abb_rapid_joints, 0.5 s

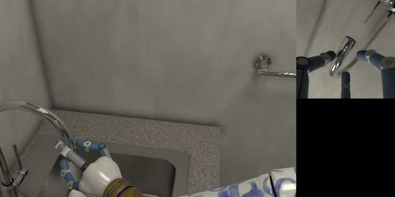R joints -81 46 -29 75 86 -46 -143, 552 548 1158, 98 17 0, -17 98 1, 45, tips 0 -29 147, 27 16 147, -27 16 147. Torso joints 498. Camera 9 716 1696, 66 -46 -59, -57 -82 -1
MoveAbsJ [-81.0,46.4,-28.7,74.5,85.8,-46.3,-143.0], vmax, fine, tool0;
g_MoveTo 45.5;
Set_thumb [0.0,-29.4,147.0];
Set_index [27.0,15.8,146.9];
Set_middle [-27.2,15.9,146.9];
Set_torso [497.7];

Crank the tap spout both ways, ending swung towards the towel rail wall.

MoveAbsJ [-79.3,47.0,-28.9,73.7,84.8,-44.7,-142.3], vmax, fine, tool0;
g_MoveTo 12.9;
Set_thumb [0.0,-16.2,143.7];
Set_index [13.8,8.1,143.2];
Set_middle [-14.2,7.9,143.3];
